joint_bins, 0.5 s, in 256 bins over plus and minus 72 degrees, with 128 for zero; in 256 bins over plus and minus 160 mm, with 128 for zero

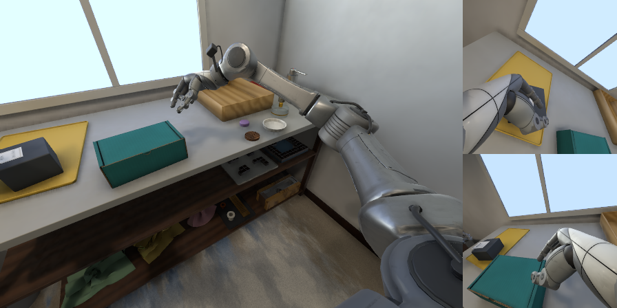R joints 68 53 -41 78 -76 57 -147, 700 -83 154, -19 72 -67, 97 26 0, 13, tips 15 29 134, 17 71 135, 7 47 80, -11 43 71. L joints 85 95 -90 93 -42 32 -128, 669 347 158, 22 -87 -44, -84 -40 37, 10, tips 16 -32 134, 17 -68 135, 6 -47 80, -11 -43 71. Torso joints 481. Base. Head -22 38. Camera 135 -32 392, 72 -30 -62, -38 -92 0

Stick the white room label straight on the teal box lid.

128 128 128 128 128 128 128 32 128 129 128 128 129 129 129 128 128 128 128 127 113 136 130 122 152 134 130 25 128 128 128 128 128 128 128 128 128 128 128 128 128 128 128 128 128 128
